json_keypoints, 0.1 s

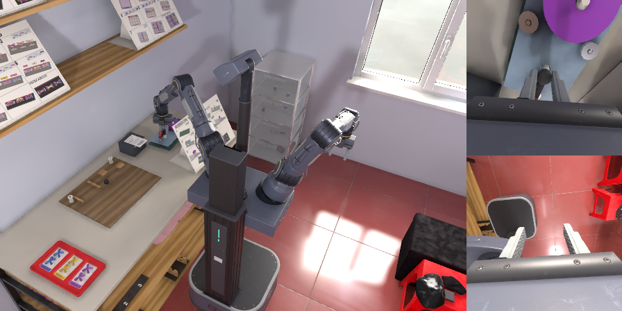R 296 -365 306, 0 0 -100, -1 -100 0, 62. L 279 660 74, 1 0 -100, 38 -92 0, 23. Base. Camera -1191 -511 1441, 69 33 -64, 46 -89 4
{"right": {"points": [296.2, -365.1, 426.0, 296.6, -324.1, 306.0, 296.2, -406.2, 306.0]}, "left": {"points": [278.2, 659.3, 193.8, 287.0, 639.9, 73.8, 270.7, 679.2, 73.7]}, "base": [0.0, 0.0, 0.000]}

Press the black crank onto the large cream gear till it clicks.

{"right": {"points": [296.1, -364.9, 426.1, 296.6, -323.9, 306.1, 296.1, -406.0, 306.1]}, "left": {"points": [278.2, 658.8, 190.9, 285.2, 643.6, 70.9, 272.4, 674.7, 70.9]}, "base": [0.0, 0.1, 0.000]}
